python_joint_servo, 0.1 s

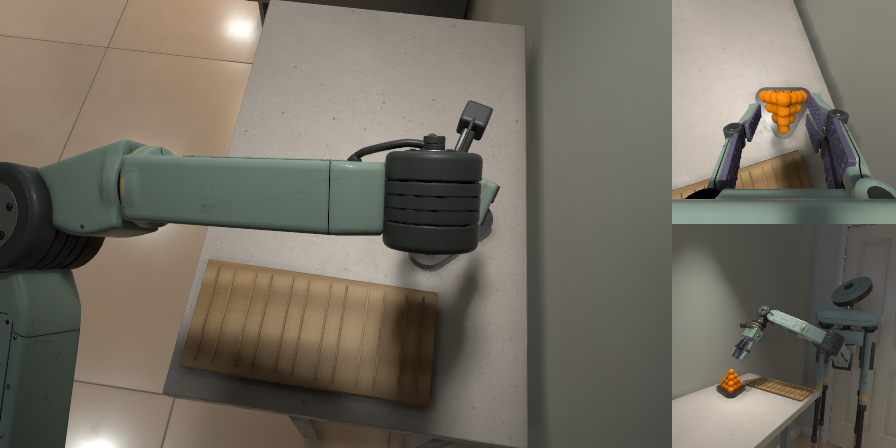R joints 1 111 71 96 99 94 -70, 632 -446 170, 50 -27 -82, -47 -88 1, 55. Torso joints 567. Camera 330 -307 713, 43 -1 -90, -3 -100 0
arm.servo_j([0.009, 1.940, 1.247, 1.676, 1.736, 1.637, -1.217])
arm.gripper.move(0.055)
torso.move(0.567)

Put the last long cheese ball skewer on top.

arm.servo_j([0.019, 1.983, 1.179, 1.656, 1.692, 1.715, -1.207])
arm.gripper.move(0.081)
torso.move(0.568)
